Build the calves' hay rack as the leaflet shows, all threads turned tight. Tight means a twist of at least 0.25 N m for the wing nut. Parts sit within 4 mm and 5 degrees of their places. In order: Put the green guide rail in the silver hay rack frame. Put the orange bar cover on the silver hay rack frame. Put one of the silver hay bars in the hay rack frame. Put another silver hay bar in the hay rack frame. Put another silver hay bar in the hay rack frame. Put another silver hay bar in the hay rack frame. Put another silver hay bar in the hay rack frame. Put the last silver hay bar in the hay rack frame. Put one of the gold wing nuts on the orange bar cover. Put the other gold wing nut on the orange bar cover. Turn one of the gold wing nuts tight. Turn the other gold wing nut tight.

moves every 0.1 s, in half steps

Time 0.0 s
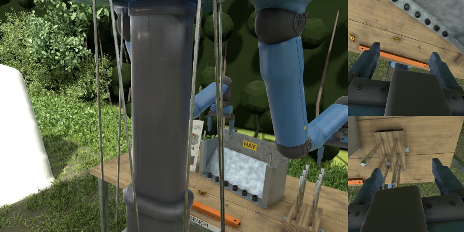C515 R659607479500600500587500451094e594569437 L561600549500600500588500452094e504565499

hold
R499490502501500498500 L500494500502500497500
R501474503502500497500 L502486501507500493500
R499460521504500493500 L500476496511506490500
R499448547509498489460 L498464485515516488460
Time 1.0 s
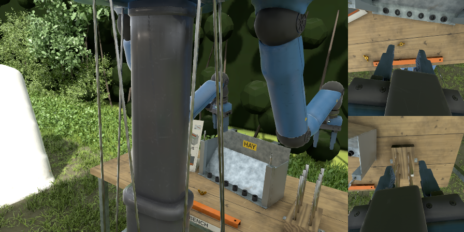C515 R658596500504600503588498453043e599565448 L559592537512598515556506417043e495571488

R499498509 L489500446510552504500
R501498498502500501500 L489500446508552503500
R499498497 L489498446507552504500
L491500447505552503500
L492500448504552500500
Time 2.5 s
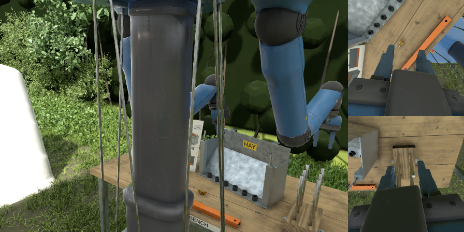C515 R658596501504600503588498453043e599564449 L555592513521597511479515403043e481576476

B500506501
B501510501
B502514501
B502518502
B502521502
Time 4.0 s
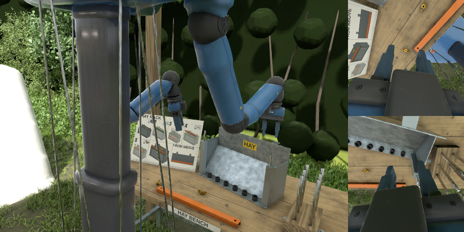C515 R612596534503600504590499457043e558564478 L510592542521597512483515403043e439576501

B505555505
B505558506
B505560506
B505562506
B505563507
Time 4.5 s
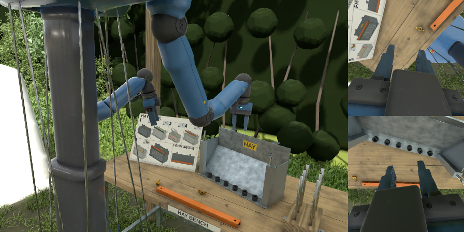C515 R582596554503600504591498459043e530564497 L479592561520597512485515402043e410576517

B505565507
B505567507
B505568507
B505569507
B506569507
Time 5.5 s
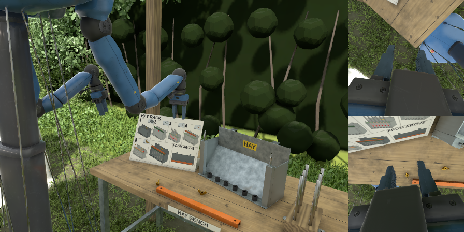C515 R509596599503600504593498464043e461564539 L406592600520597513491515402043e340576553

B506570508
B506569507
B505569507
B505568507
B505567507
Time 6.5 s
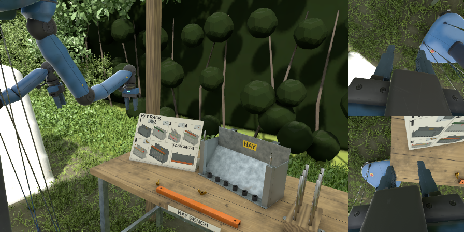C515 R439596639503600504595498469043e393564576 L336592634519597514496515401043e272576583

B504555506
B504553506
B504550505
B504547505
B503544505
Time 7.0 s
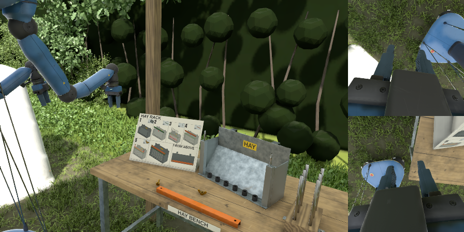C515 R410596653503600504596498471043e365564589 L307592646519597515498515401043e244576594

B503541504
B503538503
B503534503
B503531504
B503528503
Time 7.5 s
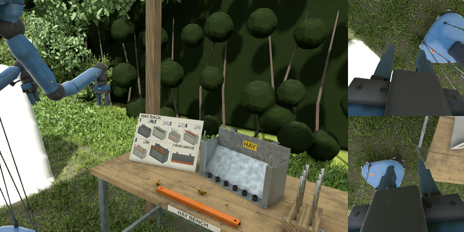C515 R393596661503600504596498472043e346564598 L290592653519597515499515401043e225576602

B502524502
B501520502
B501516502
B501513501
B501509501
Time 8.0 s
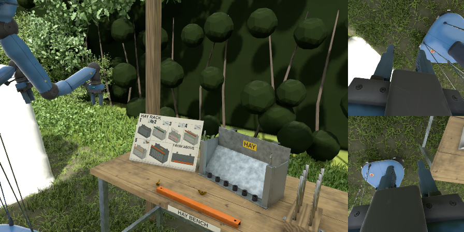C515 R382596666503600504596498473043e336564603 L279592657519597515500515401043e215576605

B501505501
hold
B501501500
B502501499
B504501499
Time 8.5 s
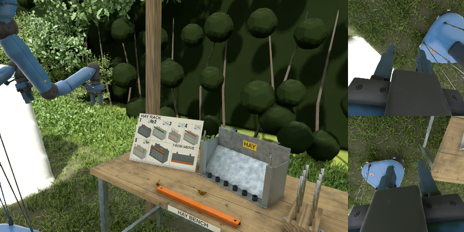C515 R381596667503600504596498473043e334564604 L278592658518597515500515401043e213576606

B506500499
B508501499
B510501499
B511501499
B513501498
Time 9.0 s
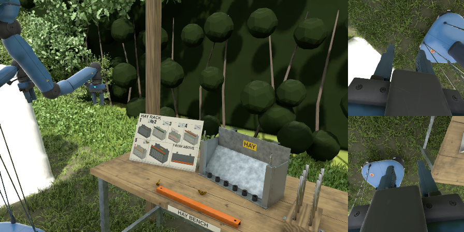C515 R383596672503600504596498472043e336564608 L280592663519597515499515401043e215576611

B514502498
B516502498
B517502497
B518502497
B520502497
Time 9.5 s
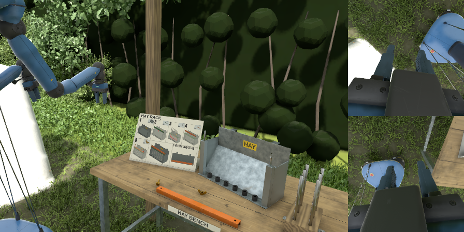C515 R385596680503600504596498471043e338564616 L282592672519597515498515401043e217576620

B522502497
B523503497
B524503497
B526503496
B527503496
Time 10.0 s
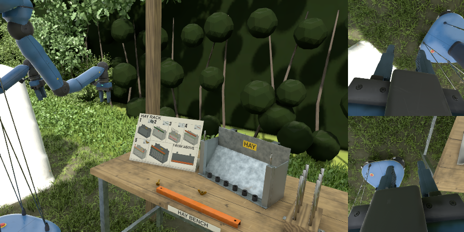C515 R389596691503600504595498470043e341564628 L286592685519597515497515401043e220576634

B528503496
B529503496
B530503495
B531503495
B532504495
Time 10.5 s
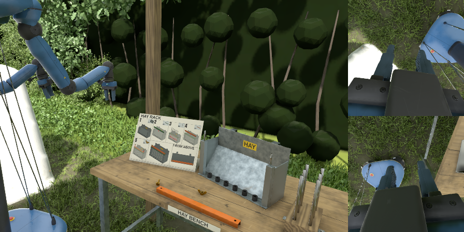C515 R394596704503600504595498468043e345564643 L291592699519597514496515401043e224576650

B533504495
B534504495
B535504495
B535504495
B536504495
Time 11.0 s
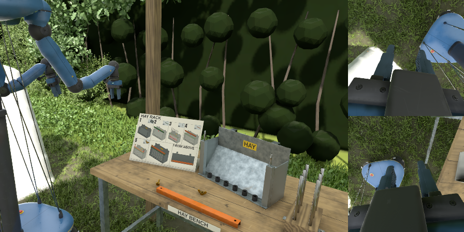C515 R401596721503600504594498466043e350564660 L298592719519597514493515401043e229576670

B537504495
B538504494
B538504494
B538504495
B538504495
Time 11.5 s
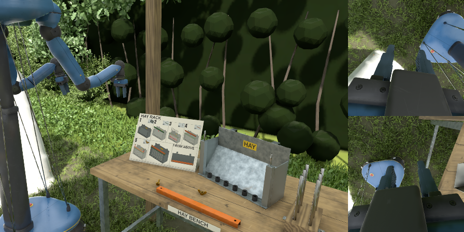C515 R409596739503600504593498465043e356564678 L305592739520597513491515402043e236576691

B539504494
B539504494
B539504494
B539504494
B539504494
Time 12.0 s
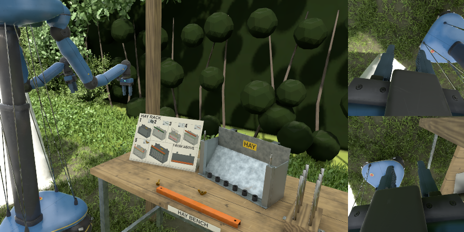C515 R417596757503600504593498462043e363564697 L314592759520597513489515402043e243576712

B539504495
B539505495
B539505494
B538504494
B538504494
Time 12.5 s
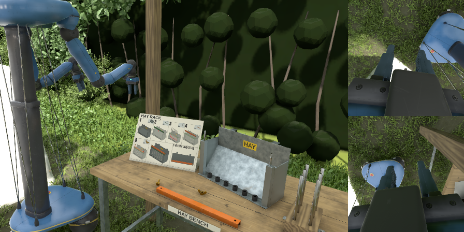C515 R425596775503600504592498460043e370564716 L322592779520597512487515402043e250576734

B538504495
B537504495
B536504495
B536504494
B535504495
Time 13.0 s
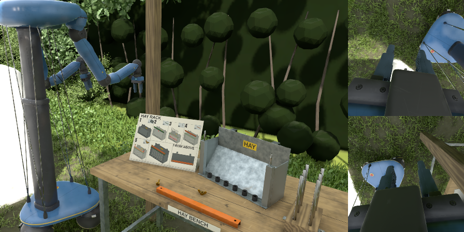C515 R434596791503600504591498458043e377564734 L331592798520597512485515402043e258576754

B534504495
B534503495
B533503495
B532503496
B530504496
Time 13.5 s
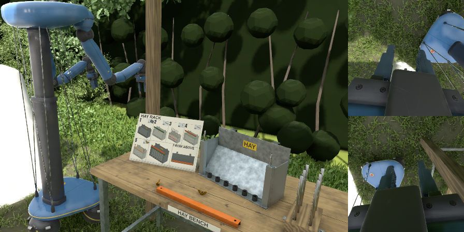C515 R441596806503600504590498457043e384564750 L339592814521597512483515403043e265576772

B529504495
B528503495
B528503496
B526503497
B525503497
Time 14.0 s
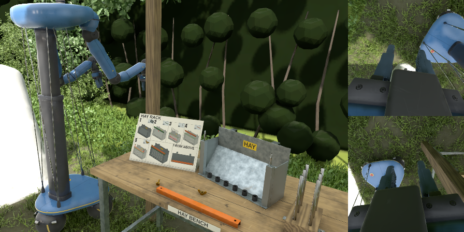C515 R448596818504600504589498455043e390564763 L345592828521597511482515403043e271576787

B524502496
B522502496
B520502497
B519502498
B518502498
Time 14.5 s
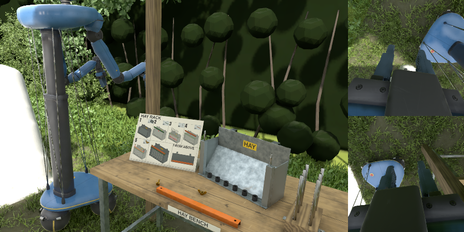C515 R453596827504600504589498454043e395564773 L351592838521597511481515403043e277576799

B516502497
B515502497
B514502498
B512502499
B510501499
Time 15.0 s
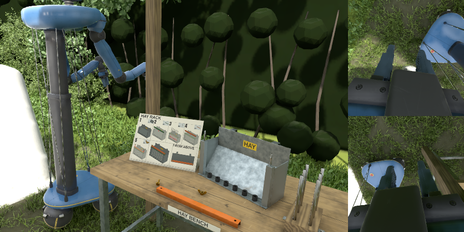C515 R457596833504600503589498454043e398564780 L354592845521597511480515403043e280576807

B508501499
B506500499
B505500499
B504500499
hold
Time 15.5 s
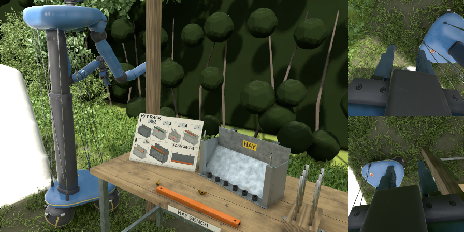C515 R458596835504600503588498453043e399564783 L356592847521597511479515403043e281576810

hold
B501500499
B502500498
B504500497
B505500496
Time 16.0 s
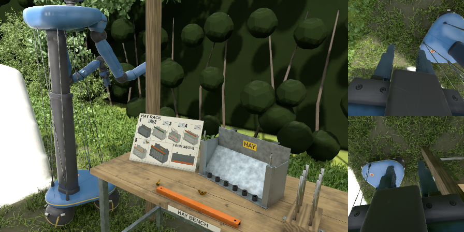C515 R459596835504600504588498453043e400564783 L357592848521597511479515404043e282576811

B506500495
B507500494
B509501493
B510501492
B511500491
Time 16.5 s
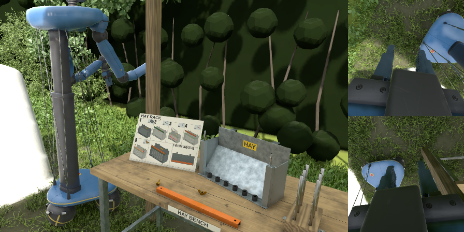C515 R463596835504600503587498450043e402564785 L361592851522597510476515404043e285576816

B511500490
B513500489
B514500488
B515500487
B516500486
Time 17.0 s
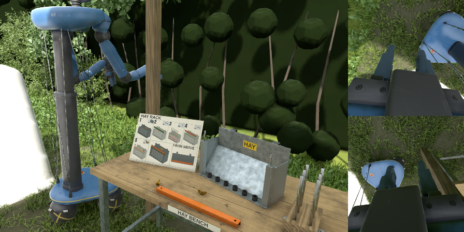C515 R469596834504600503585498447043e407564787 L368592854522597509472515405043e291576823

B518500485
B519500484
B520500484
B520500483
B521500482
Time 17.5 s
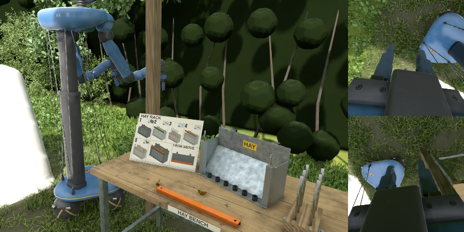C515 R480596833504600503581498441043e414564790 L380592860522597508466515407043e300576833

B523500481
B524500480
B525499479
B525499478
B527500477
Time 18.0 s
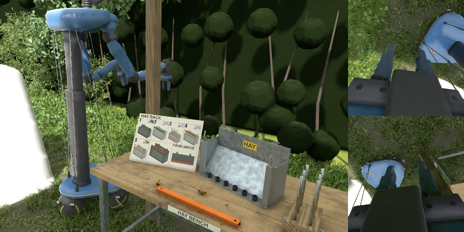C515 R492596831504600503576498435043e423564793 L395592866523597506458515410043e313576845

B527500477
B528500476
B529500475
B530500475
B531500475
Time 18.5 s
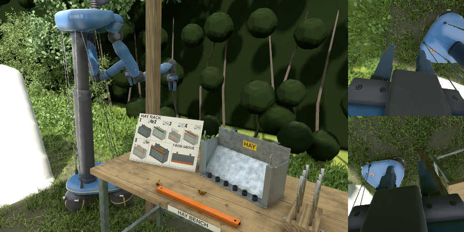C515 R504596828505600502570498429043e433564796 L411592871524597504451515414043e329576858

B531499473
B532499472
B533500472
B534500472
B534500471
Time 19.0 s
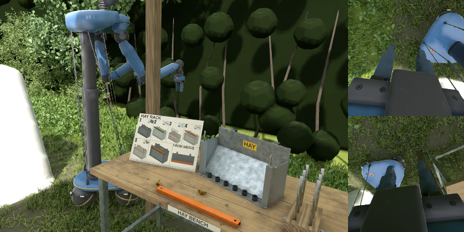C515 R522596821505600502561498421043e445564798 L434592875524597501441515421043e349576871

B534499471
B535499470
B536499470
B537500469
B537500469
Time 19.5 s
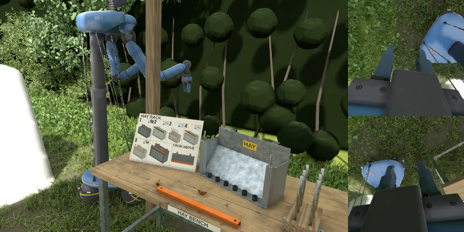C515 R538596812505600501551498414043e459564798 L457592876524597498432515428043e371576882

B537500469
B537499468
B538499468
B538499468
B538500467
